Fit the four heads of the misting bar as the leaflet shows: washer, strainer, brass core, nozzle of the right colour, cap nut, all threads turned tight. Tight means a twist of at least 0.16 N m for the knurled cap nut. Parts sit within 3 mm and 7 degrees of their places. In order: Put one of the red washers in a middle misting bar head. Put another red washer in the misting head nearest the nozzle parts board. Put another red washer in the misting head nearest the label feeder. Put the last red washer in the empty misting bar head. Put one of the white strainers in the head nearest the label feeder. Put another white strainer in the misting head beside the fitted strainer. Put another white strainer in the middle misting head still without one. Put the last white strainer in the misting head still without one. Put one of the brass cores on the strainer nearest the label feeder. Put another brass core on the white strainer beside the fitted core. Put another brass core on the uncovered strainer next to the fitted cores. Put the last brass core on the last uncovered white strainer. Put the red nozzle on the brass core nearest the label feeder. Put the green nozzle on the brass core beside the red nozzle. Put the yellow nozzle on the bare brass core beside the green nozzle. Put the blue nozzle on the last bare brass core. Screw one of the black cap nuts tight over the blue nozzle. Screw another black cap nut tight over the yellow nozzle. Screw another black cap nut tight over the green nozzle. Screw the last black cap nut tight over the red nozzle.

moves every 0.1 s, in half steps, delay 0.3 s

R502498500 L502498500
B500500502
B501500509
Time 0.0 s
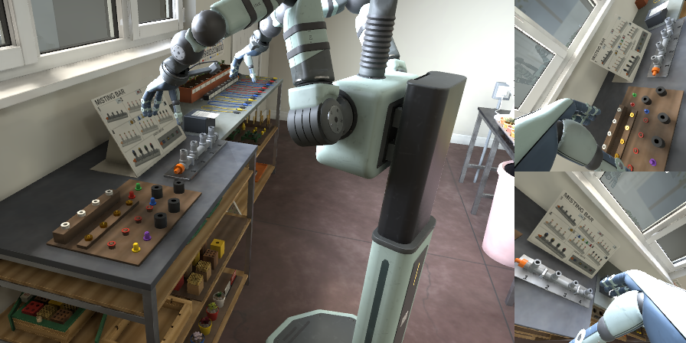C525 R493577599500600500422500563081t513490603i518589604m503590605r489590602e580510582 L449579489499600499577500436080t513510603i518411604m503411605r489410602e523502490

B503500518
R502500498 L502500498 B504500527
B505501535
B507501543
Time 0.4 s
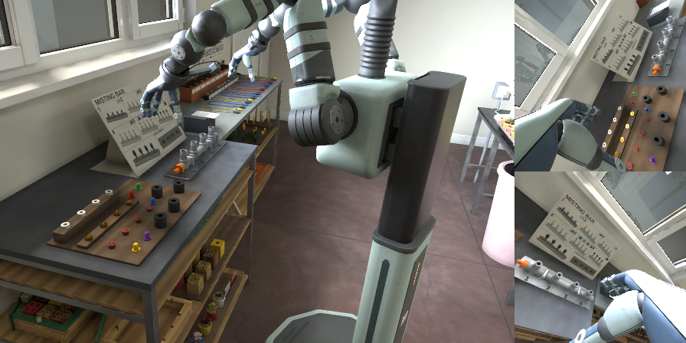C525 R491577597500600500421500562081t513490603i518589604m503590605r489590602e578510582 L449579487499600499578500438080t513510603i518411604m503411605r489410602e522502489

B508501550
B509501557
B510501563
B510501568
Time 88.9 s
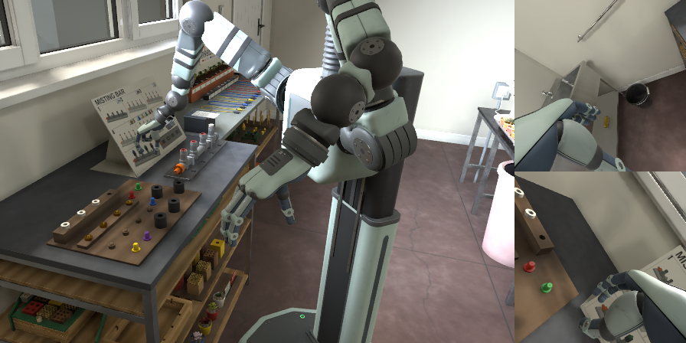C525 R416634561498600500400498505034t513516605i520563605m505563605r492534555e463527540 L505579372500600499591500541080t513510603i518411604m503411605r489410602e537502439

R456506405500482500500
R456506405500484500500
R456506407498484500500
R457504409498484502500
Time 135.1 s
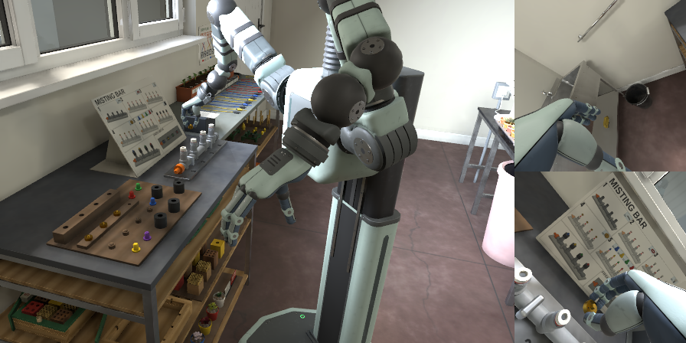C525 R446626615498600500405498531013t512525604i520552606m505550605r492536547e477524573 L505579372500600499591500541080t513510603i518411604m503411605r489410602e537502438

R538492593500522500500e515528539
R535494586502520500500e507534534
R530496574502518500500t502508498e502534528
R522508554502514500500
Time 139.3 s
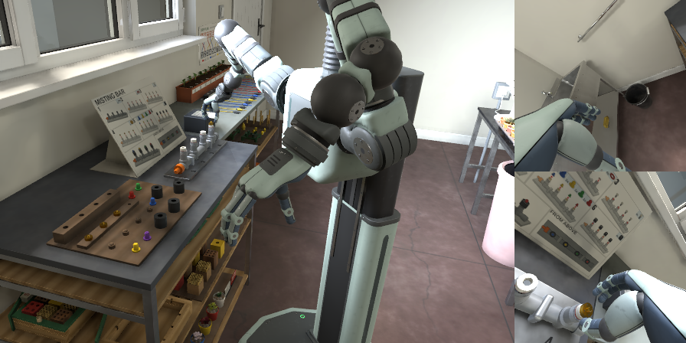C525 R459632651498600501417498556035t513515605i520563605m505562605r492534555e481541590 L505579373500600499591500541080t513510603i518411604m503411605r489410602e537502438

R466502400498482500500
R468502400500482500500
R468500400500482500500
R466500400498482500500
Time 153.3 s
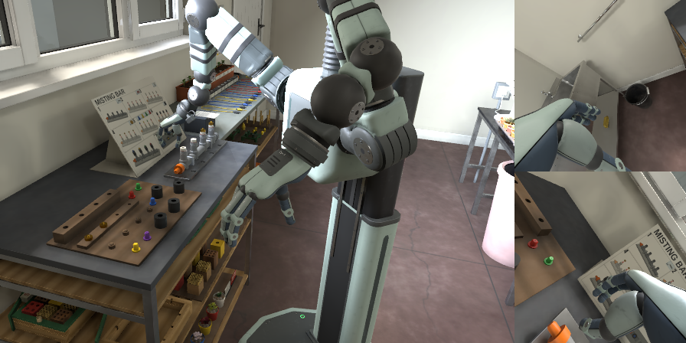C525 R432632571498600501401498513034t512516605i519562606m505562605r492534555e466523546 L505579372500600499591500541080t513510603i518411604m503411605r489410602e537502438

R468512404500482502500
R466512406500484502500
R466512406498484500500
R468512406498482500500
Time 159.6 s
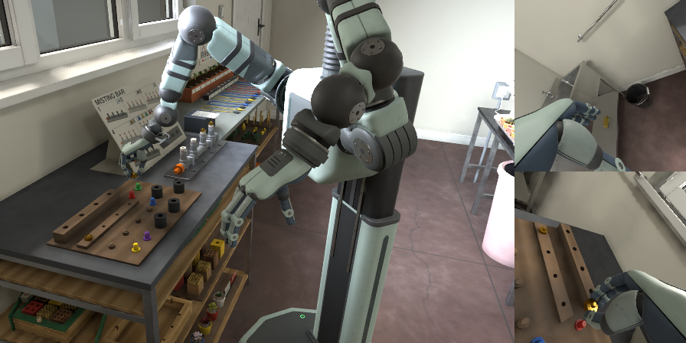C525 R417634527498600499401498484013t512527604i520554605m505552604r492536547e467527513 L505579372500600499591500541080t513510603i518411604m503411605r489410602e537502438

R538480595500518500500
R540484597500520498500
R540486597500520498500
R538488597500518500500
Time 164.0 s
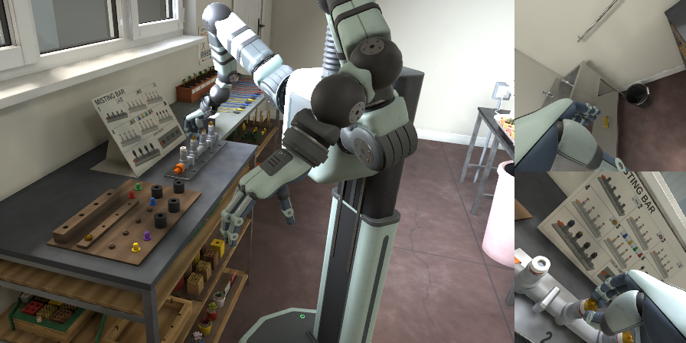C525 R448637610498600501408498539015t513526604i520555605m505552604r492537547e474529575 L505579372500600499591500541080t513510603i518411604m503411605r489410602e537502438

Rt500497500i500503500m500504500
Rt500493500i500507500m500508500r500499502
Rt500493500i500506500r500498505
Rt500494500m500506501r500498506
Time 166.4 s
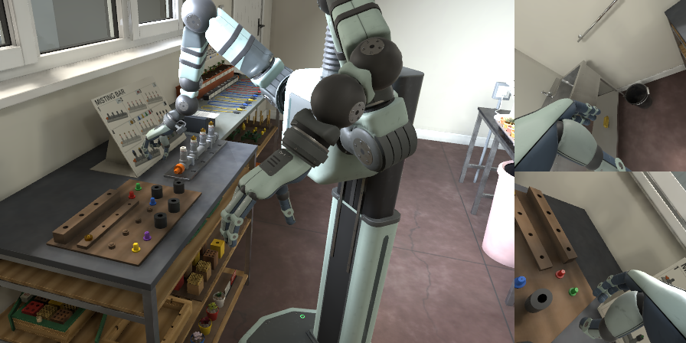C525 R426634548498600500400498500034t513516604i520562605m505562605r492534555e466523532 L505579372500600499591500541080t513510603i518411604m503411605r489410602e537502439

R464510405500482500500
R464510405500482502500
R466512404500482502500
R466512404500482500500
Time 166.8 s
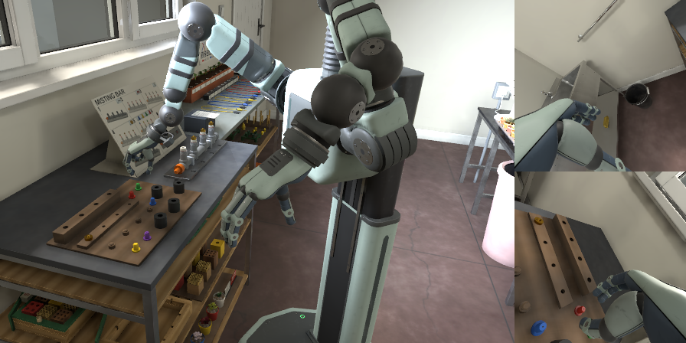C525 R418637527499600500401499487034t513516604i520562605m505562605r492534555e466527517 L505579372500600499591500541080t513510603i518411604m503411605r489410602e537502439

R466512402500482500500
R464510405498482500500
R464512407498482500500e499536464
R467512408500484500500e497540466
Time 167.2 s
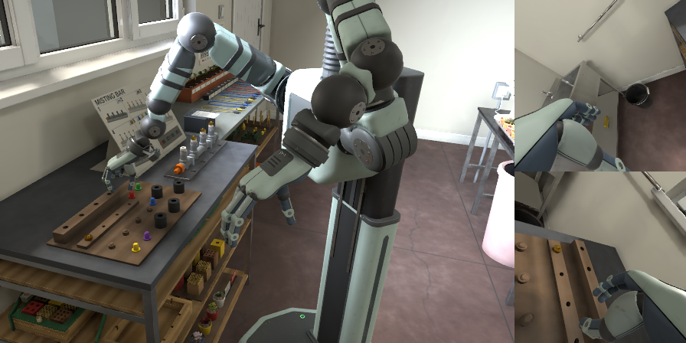C525 R410640505498600500404498473034t513516604i520562605m505562605r492534555e467532506 L505579372500600499591500541080t513510603i518411604m503411605r489410602e537502439

R471512414500484502500
R474514426500486502500
R482522449500490500500
R489530469498494500500
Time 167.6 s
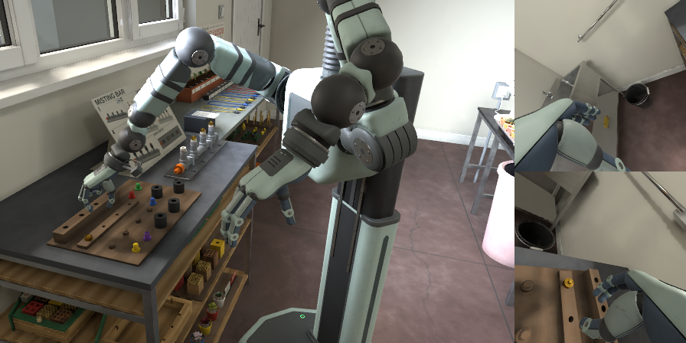C525 R402643484499600500408499461034t513516604i520562605m505562605r492534555e467539498 L505579372500600499591500541080t513510603i518411604m503411605r489410602e537502439

R495528486498496502500
R498520496
R500510502
hold
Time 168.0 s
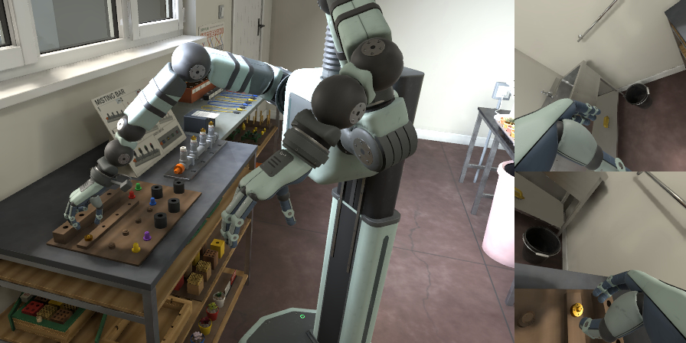C525 R398648473499600499411498454034t513516604i520562605m505562605r492534555e465547496 L505579372500600499591500541080t513510603i518411604m503411605r489410602e537502439

hold
hold
hold
hold
hold
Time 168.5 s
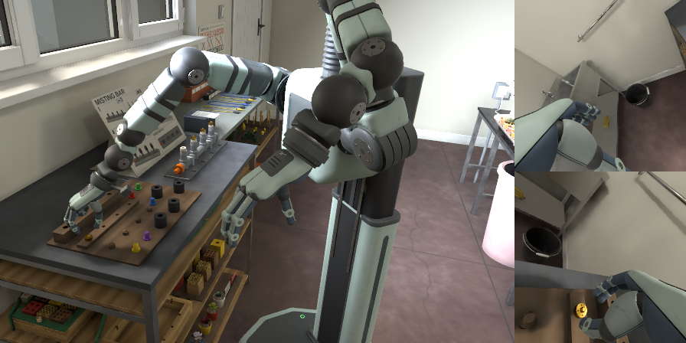C525 R398650473498600499411498454034t513516604i520562605m505562605r492534555e464550496 L505579372500600499591500541080t513510603i518411604m503411605r489410602e537502439

R502498504
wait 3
R502510500t500502500i500497500m500497500
R502522500t500504500i500495500m500495500
R502524500t500504500
R502522500i500499500m500499500
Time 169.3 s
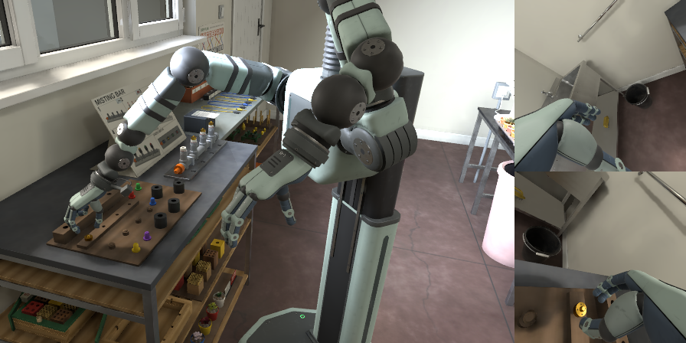C525 R398650473498600499411498454034t513516604i520562605m505562605r492534555e464550496 L505579372500600499591500541080t513510603i518411604m503411605r489410602e537502439

R502516500500500500500t500507499i500497499m500497499r500501498
R502512502t500501500i500499500m500499500r500501500
Rt500501500i500498500m500498500
Rt500498501i500501501m500501501r500500501
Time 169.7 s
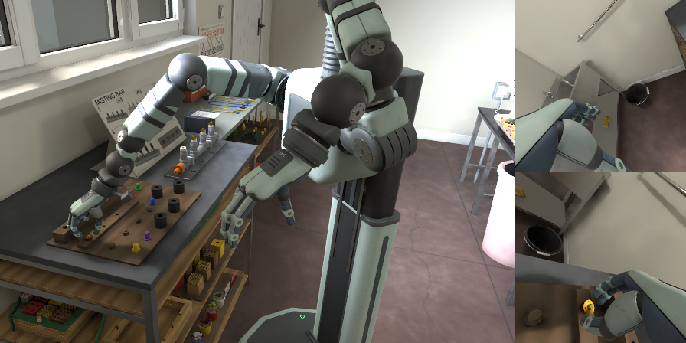C525 R398655473498600499411498454026t513520604i520558605m505558605r492534555e463554496 L505579372500600499591500541080t513510603i518411604m503411605r489410602e537502439

Rm500501500
hold
Rt500499501i500497500m500498500
R504502502500498500500t500503500i500494499m500495500
R504502502500496500500t500504500i500493499
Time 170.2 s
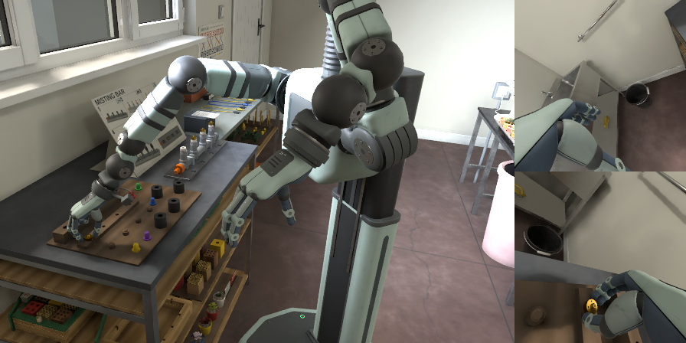C525 R398657473498600499411498454022t513523604i520558606m505557605r492534555e463555496 L505579372500600499591500541080t513510603i518411604m503411605r489410602e537502439

R502502502t500504500i500494500m500495500
Rt500499500i500501500m500495500
Ri500501500m500495500
Rt500502499i500497499m500499499
Rt500507499i500494499m500499499
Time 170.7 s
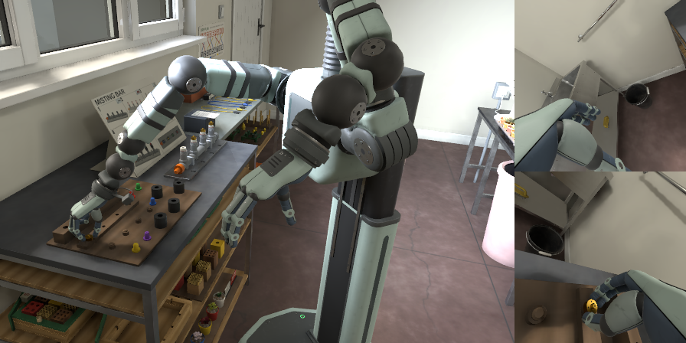C525 R398656473498600499412498452016t513524605i520553606m505552605r492534555e463555496 L505579372500600499591500541080t513510603i518411604m503411605r489410602e537502438

Rt501512497i499493498m500497498r500500498
R502500502t501514496i499493498m500495498
Rr500500498
Rt501512497r500500498
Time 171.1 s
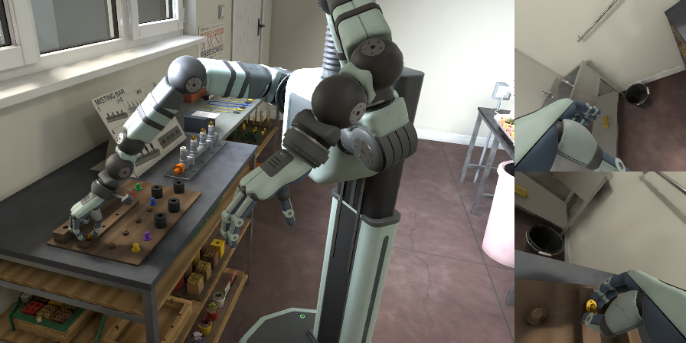C525 R398657473498600499412498452015t513523604i520552605m505551605r492534555e463555496 L505579372500600499591500541080t513510603i518411604m503411605r489410602e537502438

Rr500500498
Rr500500498
hold
Ri498493498r500500498
R500500502
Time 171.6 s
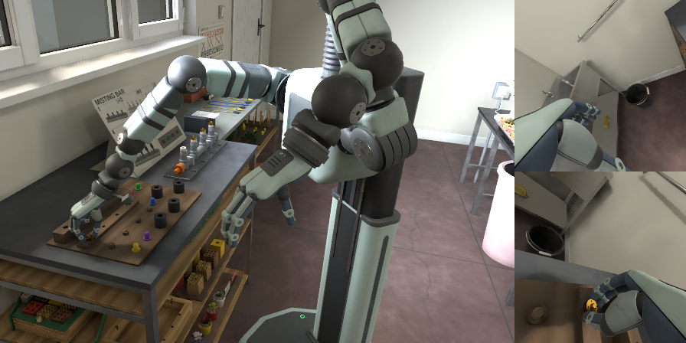C525 R398657473498600499412498453013t513525604i521552606m506550605r492534552e463555496 L505579372500600499591500541080t513510603i518411604m503411605r489410602e537502439

R500498502
R500486502r500501498
R500468504
R507446515500502500500
R515434533500506500500r500501498
R525440560500512500500
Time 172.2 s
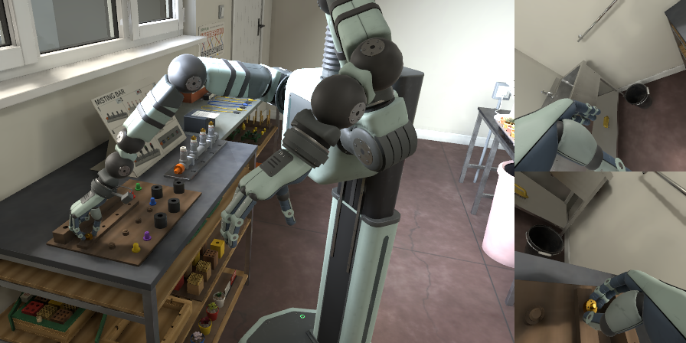C525 R398655473498600499412498453013t513525604i520552606m506550605r492535549e463554496 L505579372500600499591500541080t513510603i518411604m503411605r489410602e537502439

R533456586500516500500
R538468595500518500500
R538470599500518500500e510458525
R538470597500518498500e510462527
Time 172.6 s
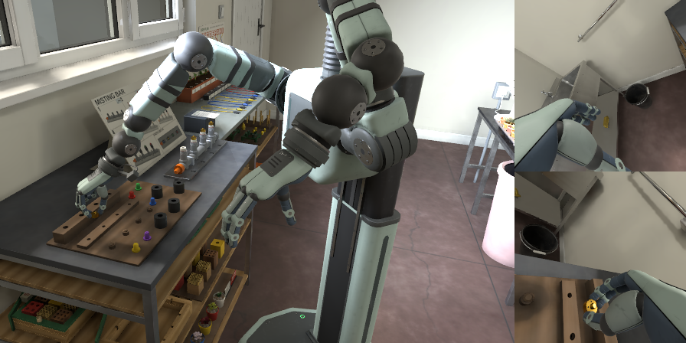C525 R402642483498600499409498458013t513525604i520552606m506550605r492536547e466541498 L505579372500600499591500541080t513510603i518411604m503411605r489410602e537502439

R538470597500518498500
R540470599500520500500
R540472599500520500500
R540476599500518500500
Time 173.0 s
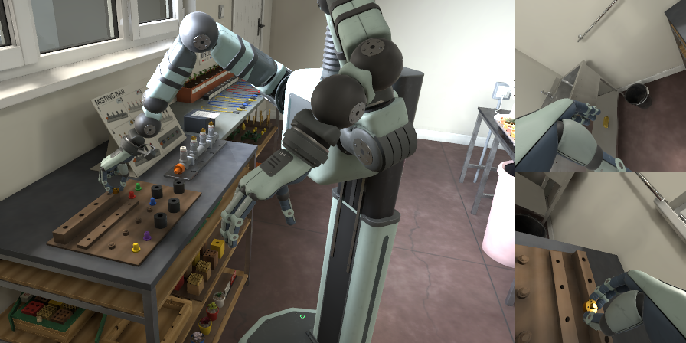C525 R410636504498600500404498471013t513525604i520552606m506550605r492536547e469531504 L505579372500600499591500541080t513510603i518411604m503411605r489410602e537502439

R540478599500518500500
R540480599500520500500
R540482599500518498500
R538484599500518500500
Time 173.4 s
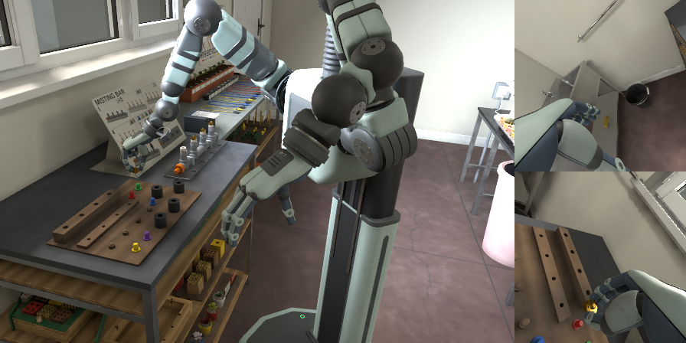C525 R418630526498600500401498486013t513525604i520552606m506550605r492536547e470523514 L505579372500600499591500541080t513510603i518411604m503411605r489410602e537502439

R540486601502520500500
R540490601502520500500
R540490599500518500500
R540490599500518500500e509496565
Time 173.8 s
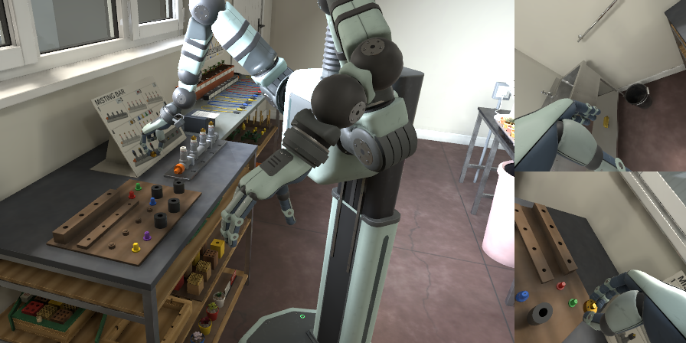C525 R427626549498600500400498500013t513525604i520552606m506550605r492536547e471518529 L505579372500600499591500541080t513510603i518411604m503411605r489410602e537502439

R542490599500520500500
R537492589500518500500
R532496578502514500500
R525508558502512500500
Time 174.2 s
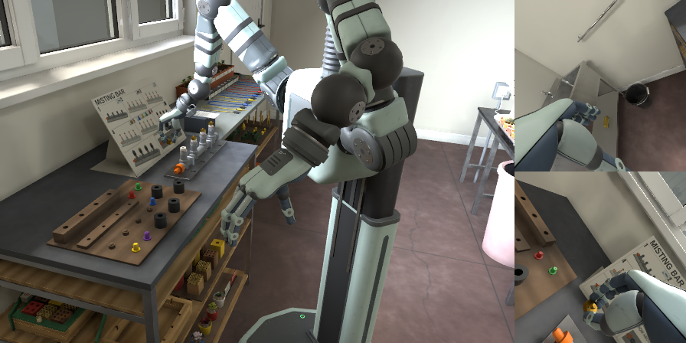C525 R435625571498600500401498515013t513525604i520552606m506550605r492536547e474515545 L505579372500600499591500541080t513510603i518411604m503411605r489410602e537502438

R519520539500508500500
R510522521500504500500
R505518508
R504510500
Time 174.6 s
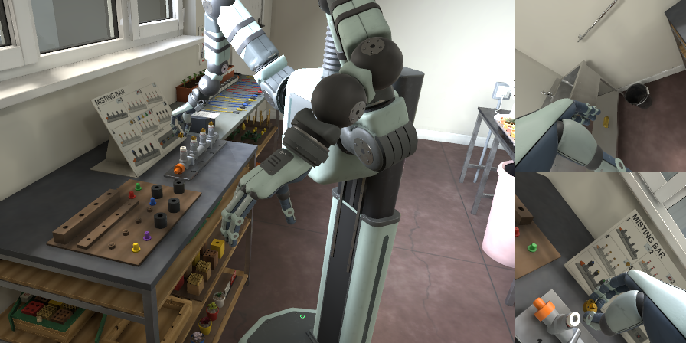C525 R441626586498600500403498525013t513525604i520552606m506550605r492536547e476516556 L505579372500600499591500541080t513510603i518411604m503411605r489410602e537502438

hold
hold
hold
hold
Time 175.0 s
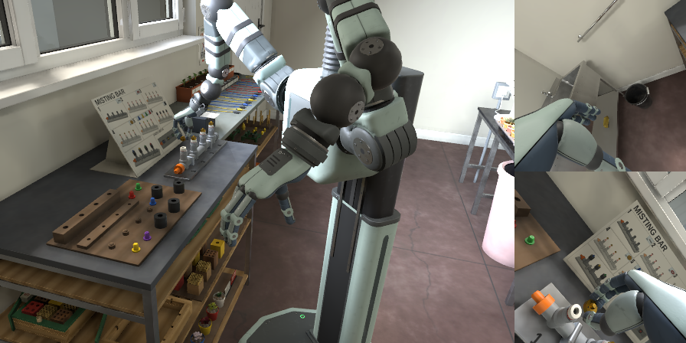C525 R442629588498600500404498526013t513525604i520552606m506550605r492536547e475520561 L505579372500600499591500541080t513510603i518411604m503411605r489410602e537502438

hold
hold
R502498498
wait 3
R502506500
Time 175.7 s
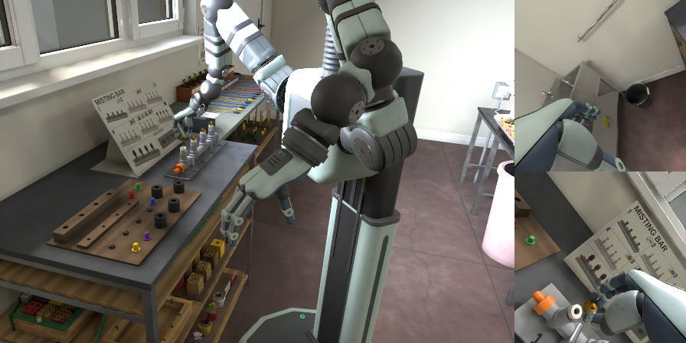C525 R442629588498600500404498526013t513525604i520552606m506550605r492536547e475520561 L505579372500600499591500541080t513510603i518411604m503411605r489410602e537502438

R502514500
R502520500
R502524500t502511497i499492498m499496499
R502522500
R502514500
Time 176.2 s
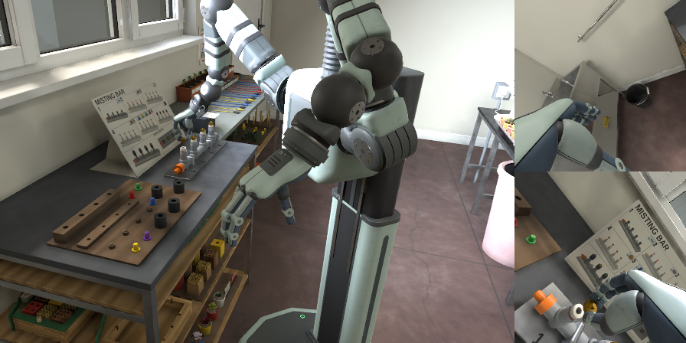C525 R442631588498600500404498526013t513525604i520552606m506550605r492536547e474521562 L505579372500600499591500541080t513510603i518411604m503411605r489410602e537502438

R504510500
R504508500
hold
hold
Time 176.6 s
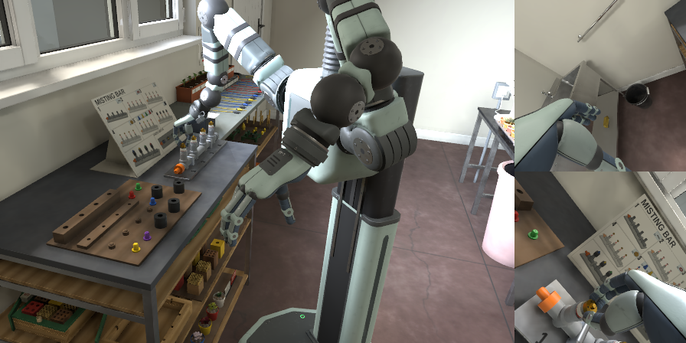C525 R441636588498600500404498526013t513525604i520552606m505550605r492536547e472525565 L505579372500600499591500541080t513510603i518411604m503411605r489410602e537502438

hold
R502502500500498500500t501509498i499493498m500498499
Rt500503499i500498499m500499499
R502502500500498500500t500499500i500501500m500501500
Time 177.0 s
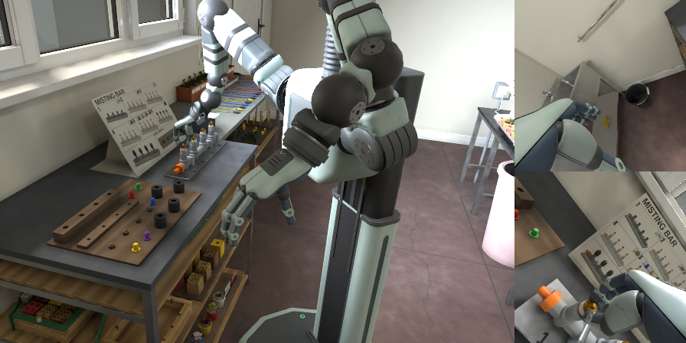C525 R442637588498600501404498526013t513525604i520552606m505549605r492536547e471525565 L505579372500600499591500541080t513510603i518411604m503411605r489410602e537502438

hold
Rt500499500i500501500m500501500
Ri500501500m500502500
Rt500497500i500503500m500504500
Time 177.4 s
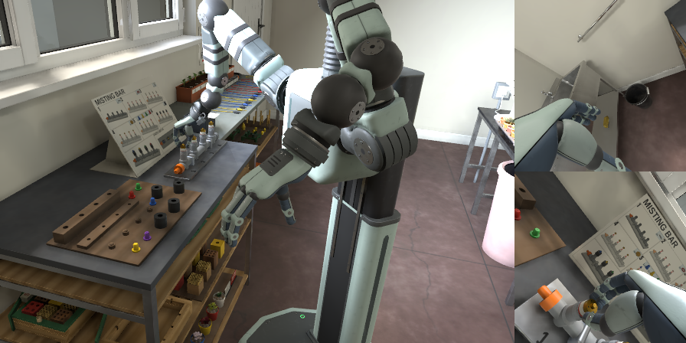C525 R442637588498600501403498525015t513524605i521553606m505550605r492536547e472526566 L505579372500600499591500541080t513510603i518411604m503411605r489410602e537502438

Rt500494500i499507500m500509501r500499502
Rt500491500i499509499m500511500r500499504
Rt500494500r500500505
Rt500498500r500499505
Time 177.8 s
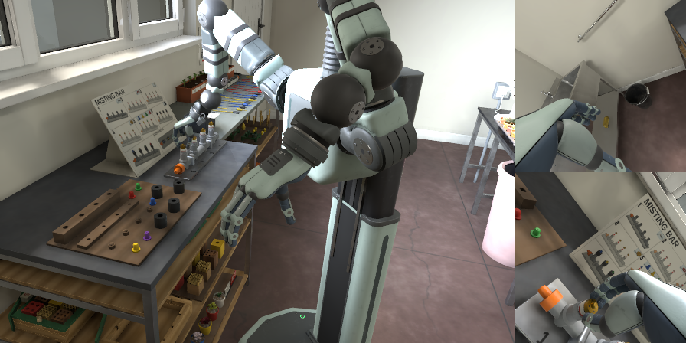C525 R441637588498600501403498525020t513522605i521555606m505553605r492536547e471526566 L505579372500600499591500541080t513510603i518411604m503411605r489410602e537502438

Rt500502500i500499500m501500500r500499504
R502490498t500502500i500499500r500499503
R502476498m500499500r500499502
R495466484
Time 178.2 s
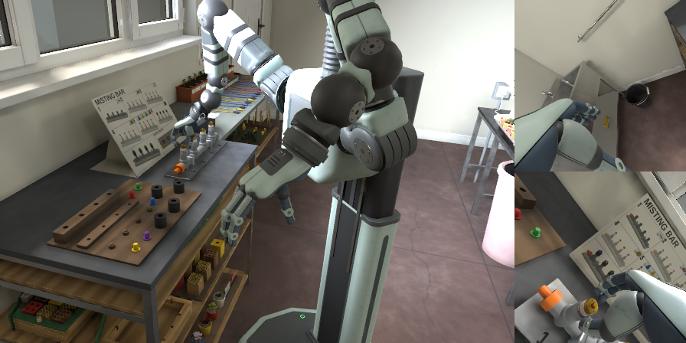C525 R441637588498600501403498525035t512515605i520563605m505562605r492535552e471526566 L505579372500600499591500541080t513510603i518411604m503411605r489410602e537502438

R483458463500502500500r500500501
R467470440
R454492421500504502500
R449508412500506502500
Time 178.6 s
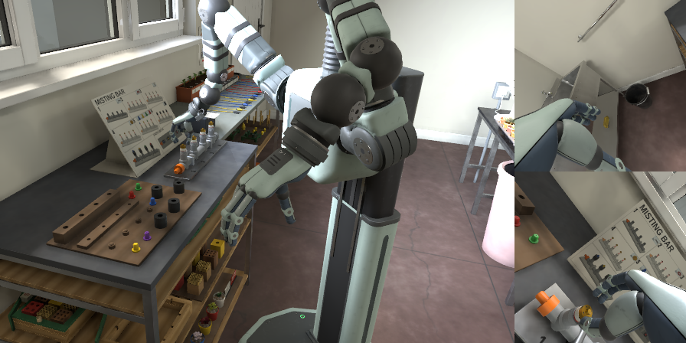C525 R440632586498600500403498525032t513517605i520562605m505561605r492534555e473522562 L505579373500600499591500541080t513510603i518411604m503411605r489410602e537502438

R447514410
R449518412500504500500
R451522414500506502500
R451526414
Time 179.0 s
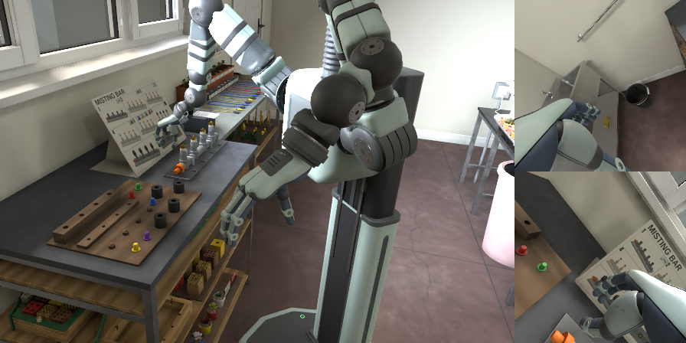C525 R430631568497600501404497528032t513517605i520562605m505561605r492534555e469520544 L505579372500600499591500541080t513510603i518411604m503411605r489410602e537502438

R451530414500504502500
R456532423500506502500
R461532433
R470532450500502500500
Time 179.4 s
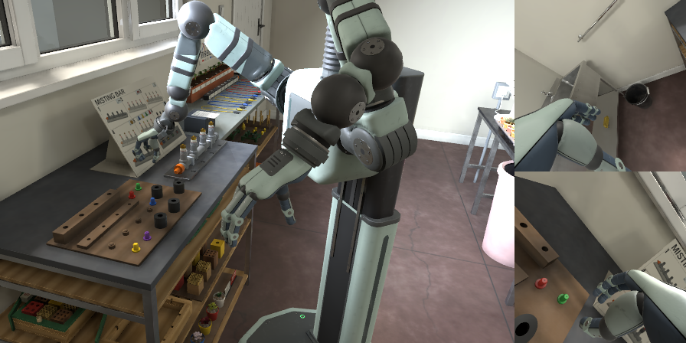C525 R418636549496600501405496531032t513517605i520562605m505561605r492534555e465526522 L505579372500600499591500541080t513510603i518411604m503411605r489410602e537502439

R482536471500502500500
R493534487
R500524496
R500512500
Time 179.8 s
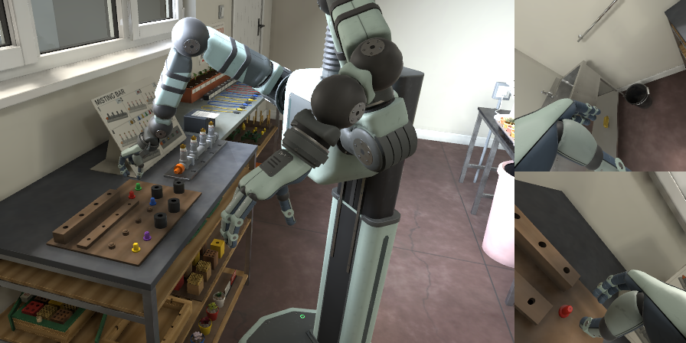C525 R410644536496600502406496534032t513517605i520562605m505561605r492534555e463535510 L505579372500600499591500541080t513510603i518411604m503411605r489410602e537502439

hold
hold
R502500502
R502510502t500504500i500497500m500497500
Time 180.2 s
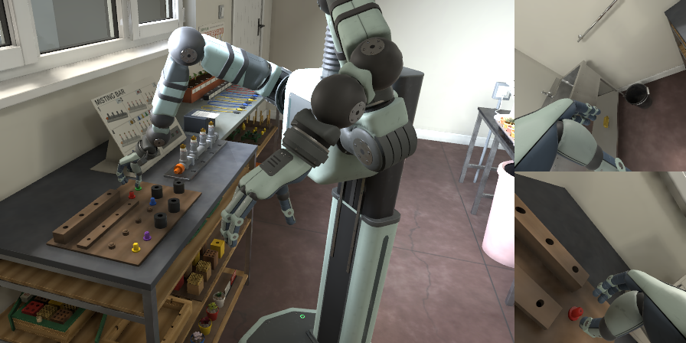C525 R409649534496600501406496534032t513517605i520562605m505561605r492534555e461540509 L505579372500600499591500541080t513510603i518411604m503411605r489410602e537502439

R502520502t500505500i500496500m500495500
R502526502t500505500i500496500
R504528502t500505500i500496500m500495500
R502522502t500504500i500496500m500495500e493526493
R502512502t500504500i500496500m500495500
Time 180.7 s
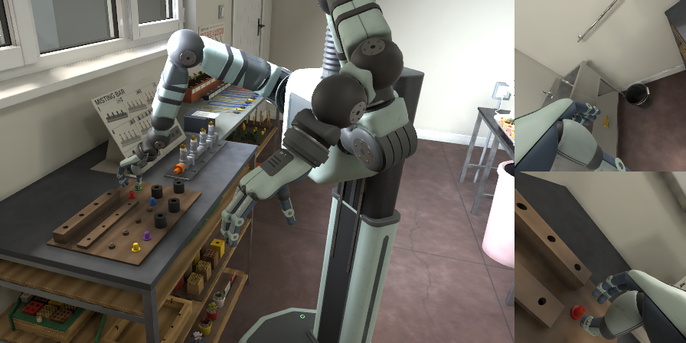C525 R409651534496600502406496534027t513520605i520560605m505559605r492534555e460542509 L505579372500600499591500541080t513510603i518411604m503411605r489410602e537502439

R502504500t500504500i500496500m500495500
Rt500504500i500496500m500495500
Rt500505500i500496500m500495500
Rt500505500i500496500m500495500
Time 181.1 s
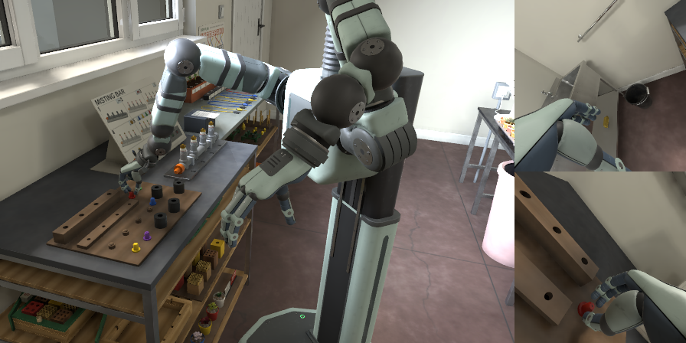C525 R409656535496600501406496534016t513525605i520555605m505553605r492534555e458547508 L505579372500600499591500541080t513510603i518411604m503411605r489410602e537502439

Rt500503500i500495500m500495500
Rt500500499i500501500m500495500
Rt500505498i500498499m500499499
Rt500507498i499498499r500500498
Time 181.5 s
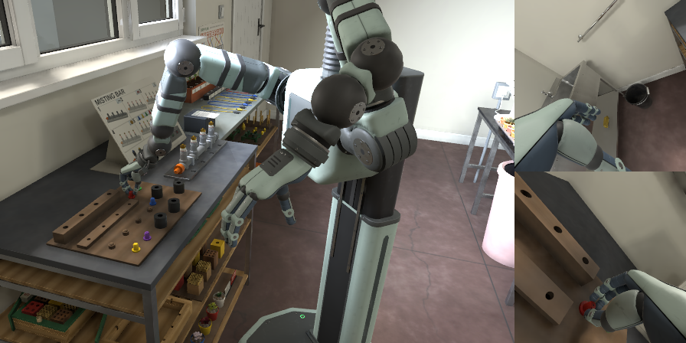C525 R409657535496600501406496534008t513529605i520551605m505547605r492534555e458547508 L505579372500600499591500541080t513510603i518411604m503411605r489410602e537502439

R502498500i499497499
R502486500i499496499r500500497
R502468502t501504499m500499499
R504444504r500500498
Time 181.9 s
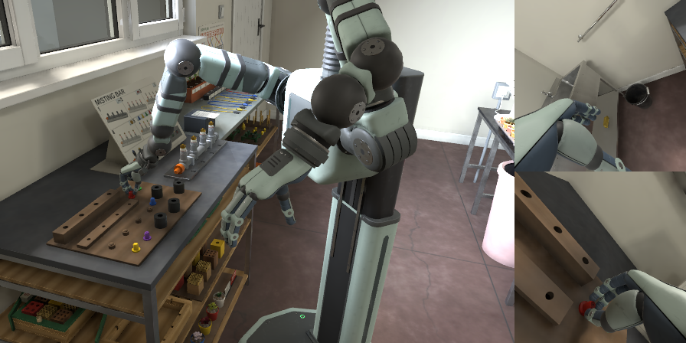C525 R409657535496600501406496534006t513530604i520551605m505545605r492534555e458547508 L505579372500600499591500541080t513510603i518411604m503411605r489410602e537502439

R507426511
R517426541500502500500
R529438568500506500500
R537452585500506500500
